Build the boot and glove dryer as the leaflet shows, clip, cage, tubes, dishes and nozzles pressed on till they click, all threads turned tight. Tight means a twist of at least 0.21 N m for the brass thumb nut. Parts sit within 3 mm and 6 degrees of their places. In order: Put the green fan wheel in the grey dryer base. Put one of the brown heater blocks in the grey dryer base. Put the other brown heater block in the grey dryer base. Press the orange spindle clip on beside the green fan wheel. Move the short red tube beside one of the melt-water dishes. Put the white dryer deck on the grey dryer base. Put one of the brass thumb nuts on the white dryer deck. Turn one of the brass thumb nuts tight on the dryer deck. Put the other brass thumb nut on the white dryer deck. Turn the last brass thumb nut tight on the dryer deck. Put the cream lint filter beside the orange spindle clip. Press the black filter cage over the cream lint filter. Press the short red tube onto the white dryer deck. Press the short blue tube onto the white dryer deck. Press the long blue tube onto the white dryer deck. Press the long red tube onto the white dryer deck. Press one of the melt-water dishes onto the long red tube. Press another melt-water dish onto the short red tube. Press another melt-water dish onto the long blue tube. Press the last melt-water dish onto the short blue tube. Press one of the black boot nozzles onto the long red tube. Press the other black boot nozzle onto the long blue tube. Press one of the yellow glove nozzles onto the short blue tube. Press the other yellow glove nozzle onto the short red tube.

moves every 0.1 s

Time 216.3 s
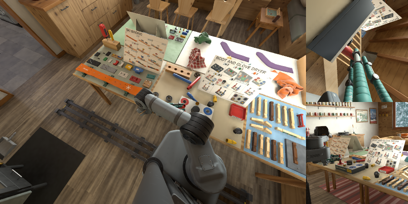C565 R555679325599492507493501600029e489627314

hold
hold
hold
hold
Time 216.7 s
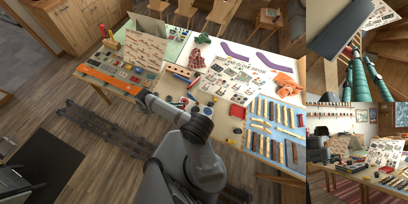C565 R555680325600492506494500600048e489627315

hold
R498500500
R488501499
R478501499
